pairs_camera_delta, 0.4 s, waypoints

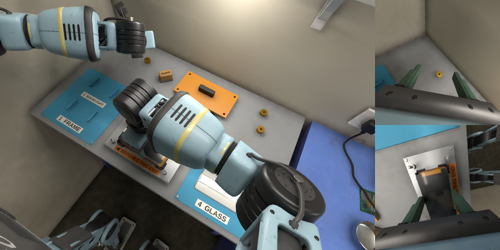R -111 51 606, -4 48 88, -50 75 -43, 67. L -167 -272 702, -14 -30 94, 98 -14 10, 77. Base. Camera 624, 4 -46 -89

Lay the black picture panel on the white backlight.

R: position x=-1 y=+12 z=+20 rotation rx=+0.1 ry=+0.2 rz=+0.4 grip=-5 | L: position x=+0 y=+0 z=+0 | base forward=+0 left=+0 turn_left=+0.0
